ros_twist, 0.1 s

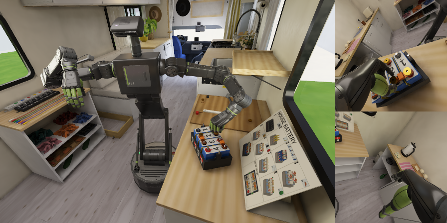R 380 -210 382, 0 -1 -100, 92 39 0, 96, tips 15 -12 123, 21 106 124, 4 106 125, -13 107 122, -28 104 102. L 341 473 135, 1 0 -100, -22 97 0, 15, tips 13 -26 125, 18 -67 126, 6 -45 70, -10 -41 62, -22 -40 56. Base. Camera 1005 282 726, -82 -10 -56, -7 100 -7

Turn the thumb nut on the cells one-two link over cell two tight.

right_twist: {linear: {x: 0.000, y: 0.000, z: 0.000}, angular: {x: 0.00, y: 0.00, z: 0.00}}
right_gripper: {position: 0.096}
right_thumb: {thumb_x: 0.000, thumb_y: 0.000, thumb_z: 0.000}
right_index: {index_x: 0.000, index_y: 0.000, index_z: 0.000}
right_middle: {middle_x: 0.000, middle_y: 0.000, middle_z: 0.000}
right_ring: {ring_x: 0.000, ring_y: 0.000, ring_z: 0.000}
right_little: {little_x: 0.000, little_y: 0.000, little_z: 0.000}
left_twist: {linear: {x: 0.000, y: 0.000, z: 0.000}, angular: {x: 0.00, y: 0.00, z: 0.00}}
left_gripper: {position: 0.004}
left_thumb: {thumb_x: 0.000, thumb_y: -0.064, thumb_z: -0.010}
left_index: {index_x: 0.011, index_y: 0.065, index_z: -0.010}
left_middle: {middle_x: 0.000, middle_y: 0.000, middle_z: 0.000}
left_ring: {ring_x: 0.000, ring_y: 0.000, ring_z: 0.000}
left_little: {little_x: 0.000, little_y: 0.000, little_z: 0.000}
cmd_vel: {linear: {x: 0.000, y: 0.000}, angular: {z: 0.00}}
